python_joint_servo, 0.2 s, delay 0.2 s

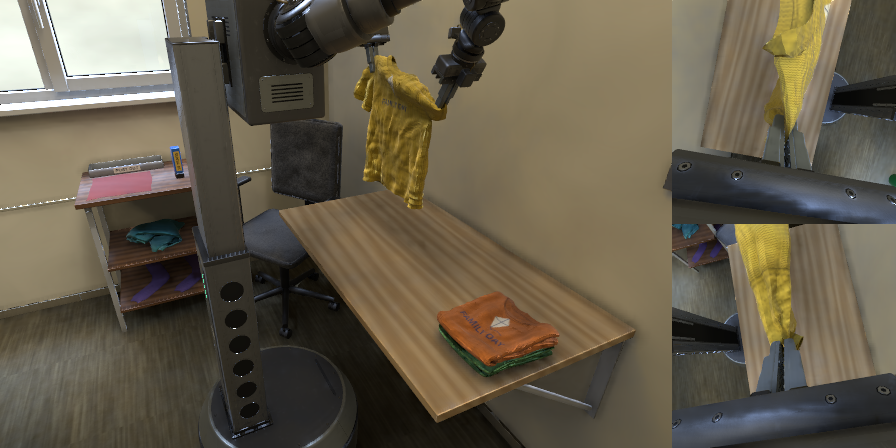R joints 123 48 -123 125 -41 20 -98, 442 -187 512, 0 50 -87, 100 1 0, 4. L joints 119 40 -103 124 -61 23 -89, 442 163 553, 0 -34 -94, -100 0 0, 3. Torso joints 940. Base. Camera -239 -1057 723, 36 81 -45, 91 -41 -1
right.servo_j([2.152, 0.830, -2.144, 2.190, -0.717, 0.349, -1.703])
right.gripper.move(0.004)
left.servo_j([2.085, 0.704, -1.797, 2.163, -1.067, 0.403, -1.557])
left.gripper.move(0.003)
torso.move(0.940)
base.move(0.000, 0.000, 0.000)

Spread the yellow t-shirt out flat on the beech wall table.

right.servo_j([2.155, 0.829, -2.141, 2.190, -0.720, 0.353, -1.699])
right.gripper.move(0.006)
left.servo_j([2.088, 0.705, -1.797, 2.161, -1.067, 0.408, -1.560])
left.gripper.move(0.000)
torso.move(0.928)
